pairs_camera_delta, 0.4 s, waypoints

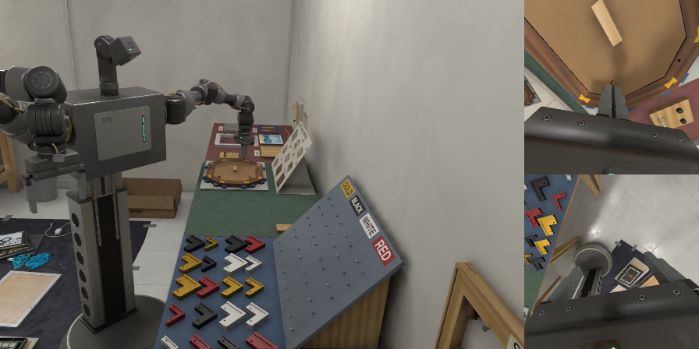R -508 65 1050, -5 93 37, -67 24 -70, 110. L -99 -102 2292, -4 93 37, -74 -28 62, 3. Base. Camera 1643, 5 -93 -37

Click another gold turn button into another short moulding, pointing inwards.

R: position x=+1 y=+0 z=+0 rotation rx=+0.1 ry=+0.0 rz=+0.0 | L: position x=+32 y=+2 z=+32 rotation rx=+0.1 ry=+0.0 rz=+0.0 grip=-3 | base forward=+0 left=+0 turn_left=+0.0
